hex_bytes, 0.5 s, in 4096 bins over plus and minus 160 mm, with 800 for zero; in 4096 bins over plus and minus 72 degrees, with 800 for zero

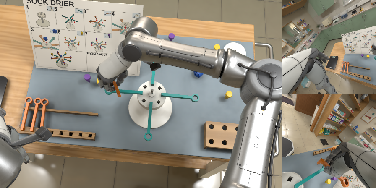R -81 945 386, -1 100 1, -87 -1 -50, 5, tips 17 39 134, 25 61 135, 7 59 135, -12 57 131. L -281 682 157, 0 100 0, 64 0 -77, 104, tips 9 10 133, 25 -112 135, 6 -113 135, -11 -113 131. Base. Camera 1165, 0 94 35, 100 -1 0

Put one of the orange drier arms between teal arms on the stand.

85641B8E480380468FFFF800800800800800800800800800800800800800800800800800800000800800800800800800800800800800800800800800800
